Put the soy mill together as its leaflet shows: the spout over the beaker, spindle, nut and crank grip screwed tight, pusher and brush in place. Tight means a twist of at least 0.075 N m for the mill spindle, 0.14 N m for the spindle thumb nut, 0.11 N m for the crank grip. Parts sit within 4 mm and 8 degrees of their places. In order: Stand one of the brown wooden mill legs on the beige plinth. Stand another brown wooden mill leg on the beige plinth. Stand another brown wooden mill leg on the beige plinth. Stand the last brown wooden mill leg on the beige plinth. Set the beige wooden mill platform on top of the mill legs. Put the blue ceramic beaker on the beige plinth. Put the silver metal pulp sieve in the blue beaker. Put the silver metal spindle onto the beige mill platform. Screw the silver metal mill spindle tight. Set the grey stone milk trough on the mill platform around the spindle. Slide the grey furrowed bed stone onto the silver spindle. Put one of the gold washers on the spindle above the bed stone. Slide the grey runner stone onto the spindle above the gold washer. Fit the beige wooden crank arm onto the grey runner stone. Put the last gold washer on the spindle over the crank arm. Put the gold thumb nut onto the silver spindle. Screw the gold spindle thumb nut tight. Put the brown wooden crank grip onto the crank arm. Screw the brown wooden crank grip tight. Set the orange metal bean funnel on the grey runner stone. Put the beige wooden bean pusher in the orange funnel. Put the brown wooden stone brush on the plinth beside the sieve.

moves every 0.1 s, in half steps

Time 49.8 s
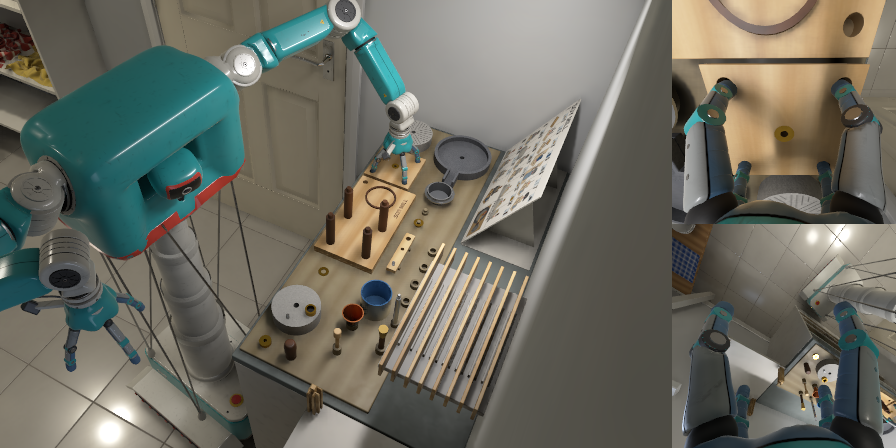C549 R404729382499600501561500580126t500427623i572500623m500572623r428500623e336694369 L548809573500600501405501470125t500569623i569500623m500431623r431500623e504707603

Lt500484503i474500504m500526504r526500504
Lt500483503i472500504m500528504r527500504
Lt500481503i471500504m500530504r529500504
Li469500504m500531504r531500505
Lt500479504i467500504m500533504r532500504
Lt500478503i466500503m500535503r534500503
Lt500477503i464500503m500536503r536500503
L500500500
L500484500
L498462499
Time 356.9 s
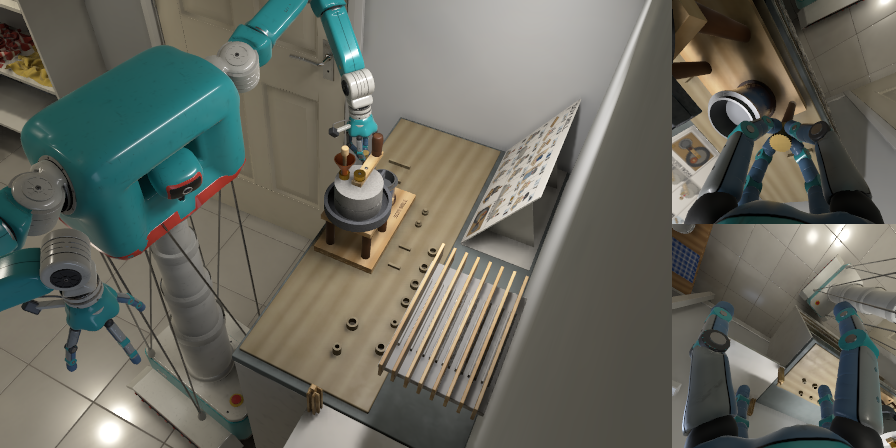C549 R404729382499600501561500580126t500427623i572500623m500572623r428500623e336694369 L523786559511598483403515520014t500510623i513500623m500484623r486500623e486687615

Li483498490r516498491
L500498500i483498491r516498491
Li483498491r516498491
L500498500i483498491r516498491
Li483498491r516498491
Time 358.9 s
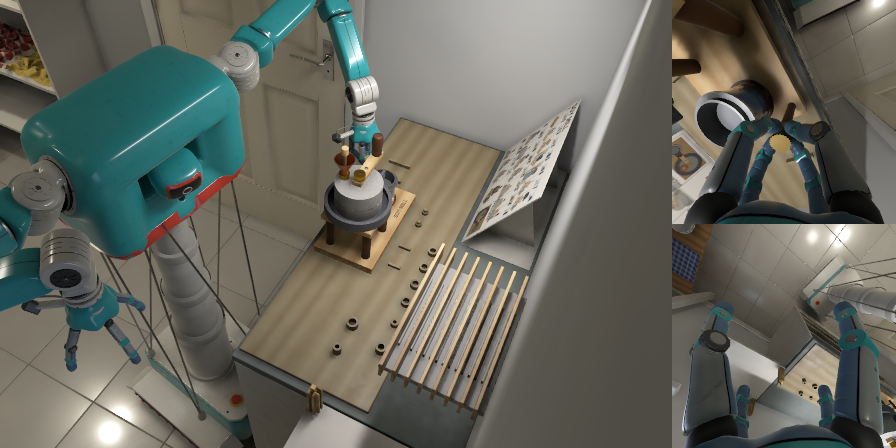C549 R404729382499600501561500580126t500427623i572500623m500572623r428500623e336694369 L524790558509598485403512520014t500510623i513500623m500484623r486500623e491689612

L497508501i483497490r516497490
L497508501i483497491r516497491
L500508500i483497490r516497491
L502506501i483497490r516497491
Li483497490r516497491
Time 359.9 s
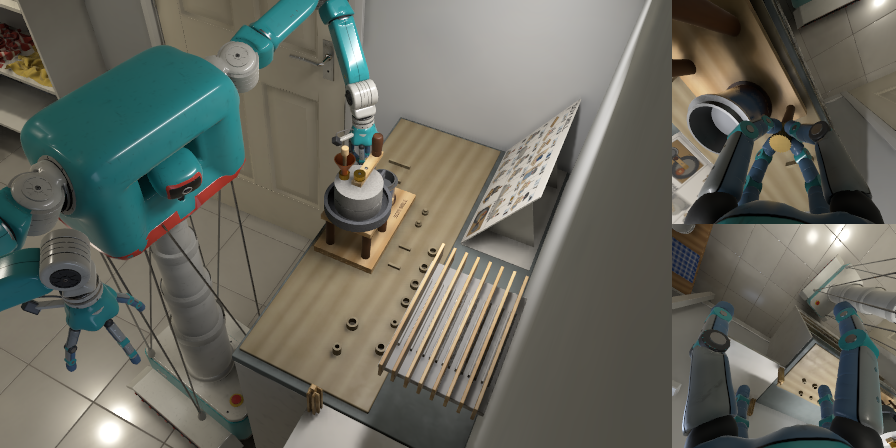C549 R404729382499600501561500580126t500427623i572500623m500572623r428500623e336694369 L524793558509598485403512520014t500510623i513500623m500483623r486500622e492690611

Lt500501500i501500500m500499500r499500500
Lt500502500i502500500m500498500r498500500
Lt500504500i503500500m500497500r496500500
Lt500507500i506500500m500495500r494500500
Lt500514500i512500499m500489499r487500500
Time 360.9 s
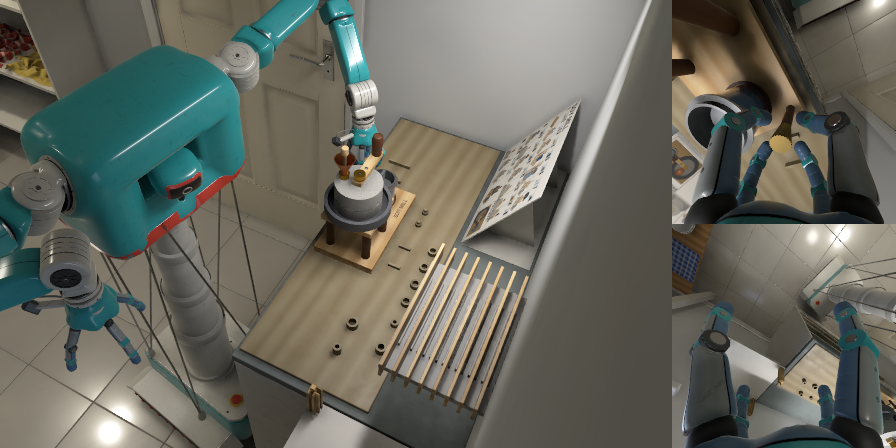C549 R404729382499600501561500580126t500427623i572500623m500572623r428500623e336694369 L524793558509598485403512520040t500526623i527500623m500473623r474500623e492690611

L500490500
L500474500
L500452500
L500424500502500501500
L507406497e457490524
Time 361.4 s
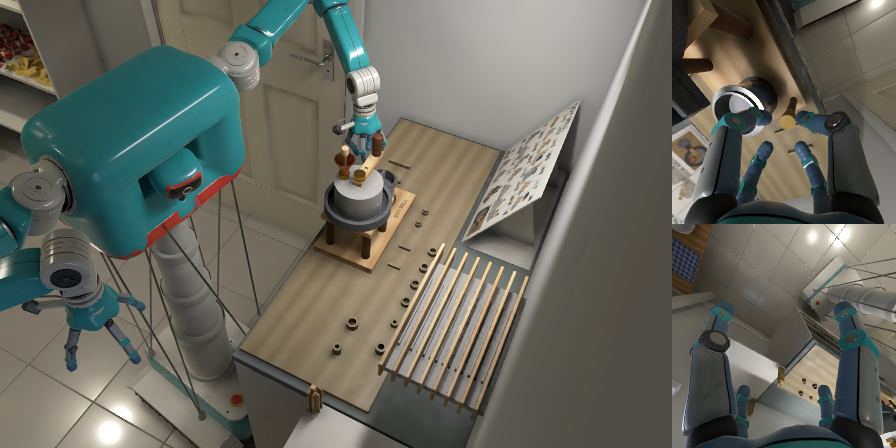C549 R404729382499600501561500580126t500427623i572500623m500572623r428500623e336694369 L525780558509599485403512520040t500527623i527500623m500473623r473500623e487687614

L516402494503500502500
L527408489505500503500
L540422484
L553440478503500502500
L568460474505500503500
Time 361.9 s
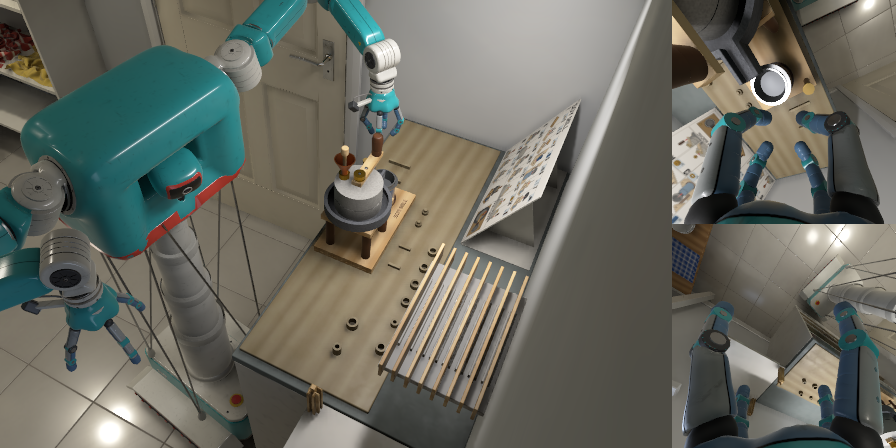C549 R404728382499600501561500580126t500427623i572500623m500572623r428500623e336694369 L535759554507599489402509520040t500527623i527500623m500473623r473500623e486686614

L580476467505500503500
L586492459505500503500
L583502448506500502500
L574506434506500502500
L561506423506500502500e566510412
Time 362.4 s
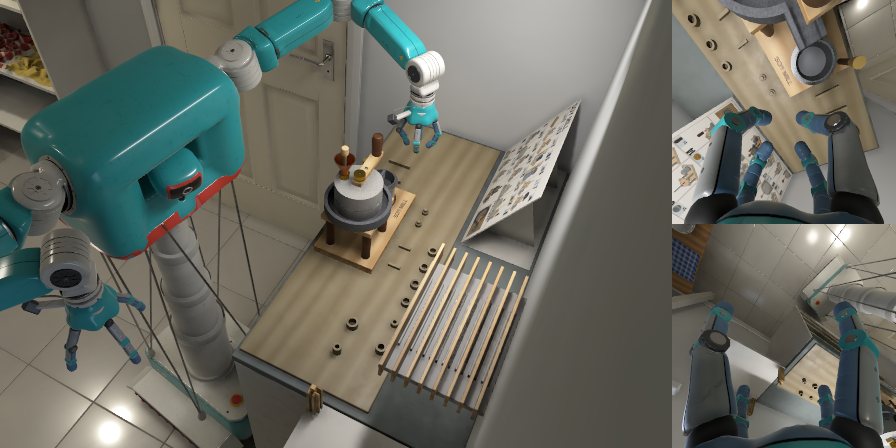C549 R404728382499600501561500580126t500427623i572500623m500572623r428500623e336694369 L557759539502600494402504521040t500527623i527500623m500473623r473500623e506689596

L548506411504500501500e558506407
L534504403504500501500e549510405
L523504397506500502500
L514506396504500501500
L506504398503500499500
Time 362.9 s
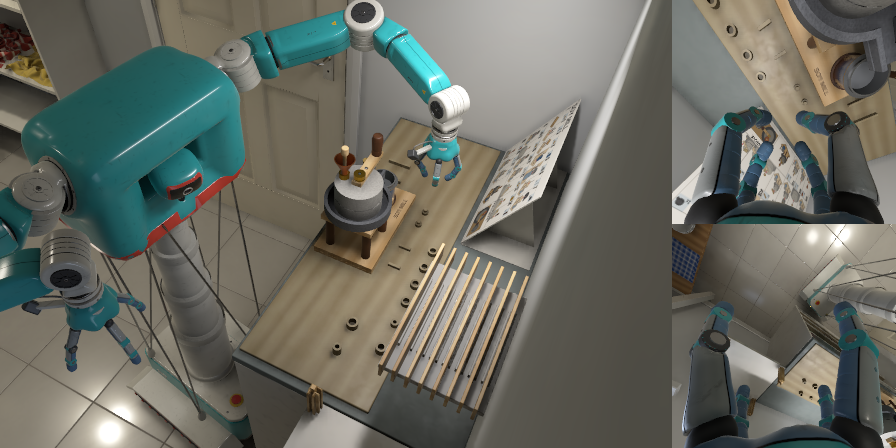C549 R404729382499600501561500580126t500427623i572500623m500572623r428500623e336694369 L565761512500600498402501521040t500527623i527500623m500473623r473500623e519692569

L501504409503500499500
L498502431
L498500453500500500500
L498498477500500500500
hold
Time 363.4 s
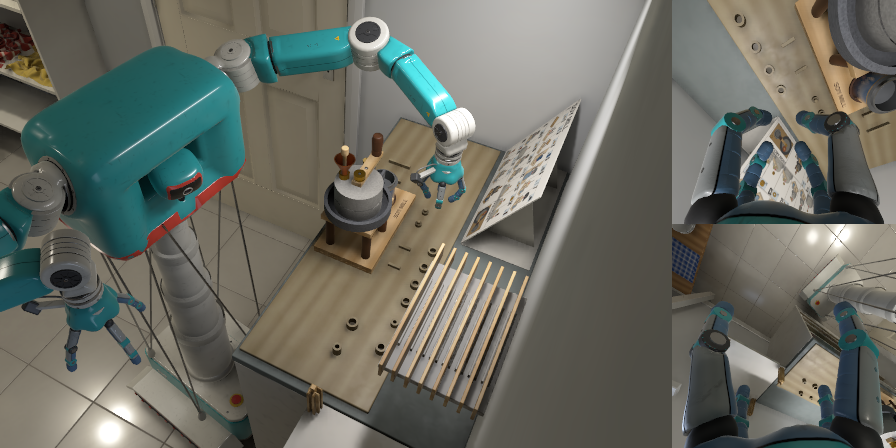C549 R404729382499600501561500580126t500427623i572500623m500572623r428500623e336694369 L565762497500600500402500521040t500527623i527500623m500473623r473500623e522695554

hold
hold
hold
hold
hold
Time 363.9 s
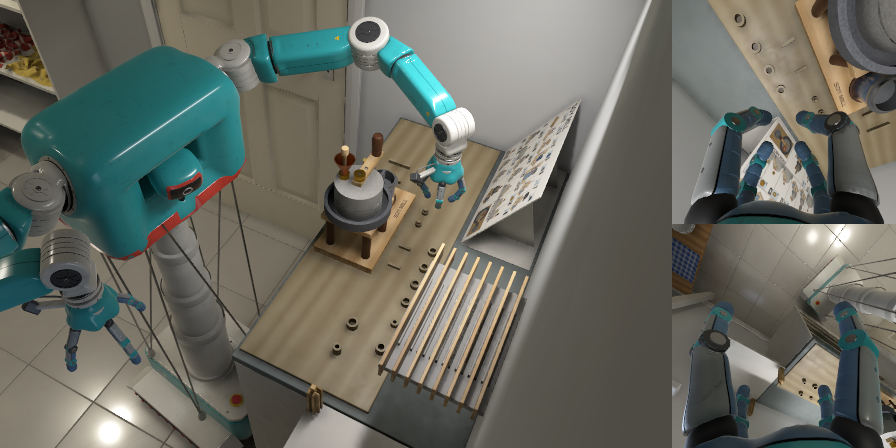C549 R404729382499600501561500580126t500427623i572500623m500572623r428500623e336694369 L565762497500600500402500521040t500527623i527500623m500473623r473500623e522695554

hold
hold
hold
hold
hold
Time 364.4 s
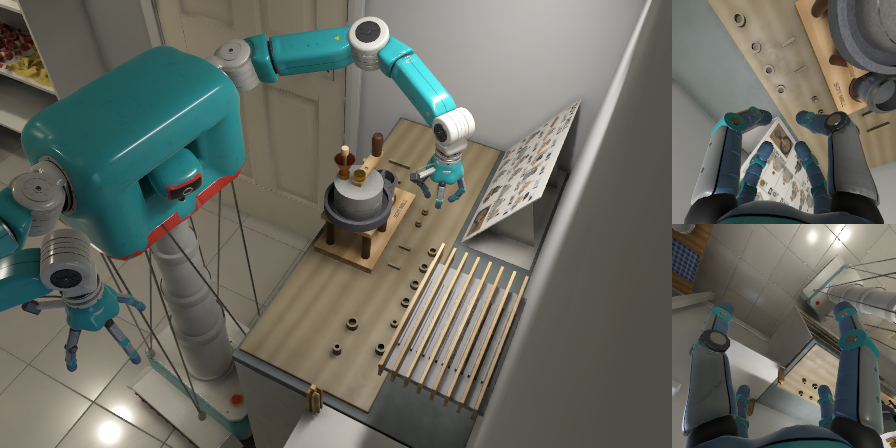C549 R404729382499600501561500580126t500427623i572500623m500572623r428500623e336694369 L565762497500600500402500521040t500527623i527500623m500473623r473500623e522695554

hold
hold
hold
hold
hold
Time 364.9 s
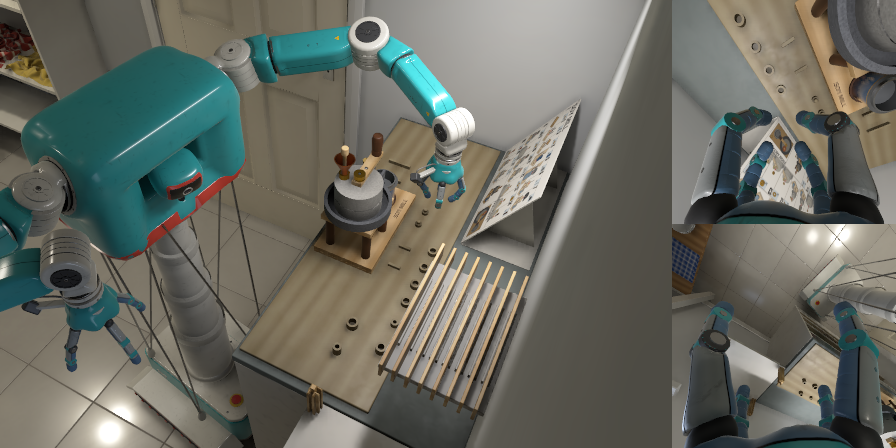C549 R404729382499600501561500580126t500427623i572500623m500572623r428500623e336694369 L565762497500600500402500521040t500527623i527500623m500473623r473500623e522695554

done
